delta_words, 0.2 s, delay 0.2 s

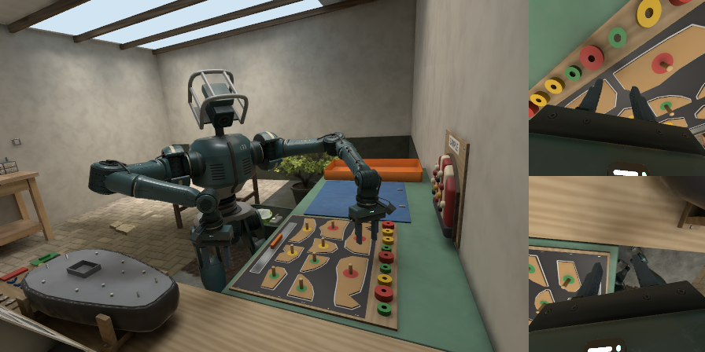R -190 457 733, -1 100 0, -99 -1 12, 54. L 302 467 825, -1 100 0, -96 -1 -29, 48. Base. Camera 559, -3 25 97, 100 10 0

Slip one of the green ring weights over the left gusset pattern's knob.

R right 54 down 14 near 6 cw 8 L right 77 down 13 away 39 cw 24 B500500500
